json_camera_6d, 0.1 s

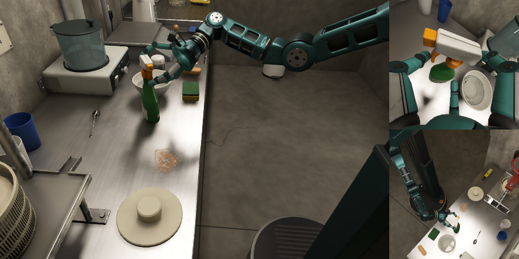R -128 -174 806, -86 45 26, -8 -61 79, 93, tips 0 -60 152, 52 30 152, -38 22 152. Camera 1451, 2 -77 -64
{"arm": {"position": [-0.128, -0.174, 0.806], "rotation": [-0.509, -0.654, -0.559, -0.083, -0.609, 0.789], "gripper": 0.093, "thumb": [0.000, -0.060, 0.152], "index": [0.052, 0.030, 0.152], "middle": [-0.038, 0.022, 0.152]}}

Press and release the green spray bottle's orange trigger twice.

{"arm": {"position": [-0.128, -0.174, 0.806], "rotation": [-0.509, -0.654, -0.560, -0.084, -0.610, 0.788], "gripper": 0.032, "thumb": [0.000, -0.031, 0.148], "index": [0.015, 0.009, 0.144], "middle": [-0.011, 0.006, 0.142]}}
